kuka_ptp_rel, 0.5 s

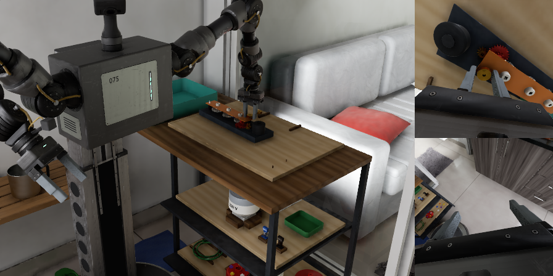R joints 1 145 -38 141 15 4 -84, 408 -393 367, 62 34 -71, 60 -78 15, 110. L joints -8 116 -92 103 10 13 -167, 48 716 96, 0 0 -100, -98 -21 0, 35. Torso joints 772. Base. Camera 1281 -852 943, -62 65 -44, 72 69 0

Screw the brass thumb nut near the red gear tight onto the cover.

R: PTP_REL {A1 -0.05, A2 0.01, A3 0.05, A4 -0.02, A5 0.00, A6 -0.02, A7 0.03}
L: PTP_REL {A1 6.68, A2 0.23, A3 -1.65, A4 0.05, A5 -5.49, A6 0.40, A7 38.55}
